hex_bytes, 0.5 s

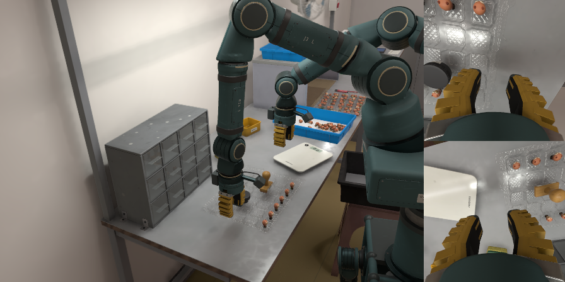R 205 592 1141, -1 100 1, -56 0 -83, 38. L 16 671 890, 0 100 0, -54 0 -84, 38. Camera 741, -3 45 89, 100 7 0

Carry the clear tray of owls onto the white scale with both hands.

72F9149E78048087A49398037EF8007FC7FE7E593B
